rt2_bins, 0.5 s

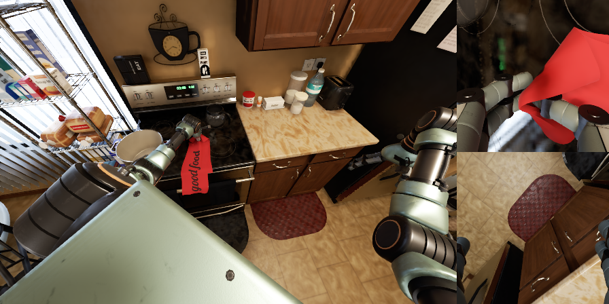R 654 -239 1164, 0 0 -100, 0 100 0, 126, tips 0 -75 146, 12 74 147, -12 74 147. L 575 579 984, 42 35 -84, -58 -61 -55, 0, tips 0 2 140, 12 -8 145, -12 -8 145. Head 34 50. Camera 111 37 1645, 53 36 -77, 56 -83 0

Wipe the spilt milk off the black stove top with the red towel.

0 128 128 128 128 128 128 0 128 128 128 128 128 128 128 128 128 137 135 165 128 123 127 255 128 128 128 128 128 128 128 128 128 128 128
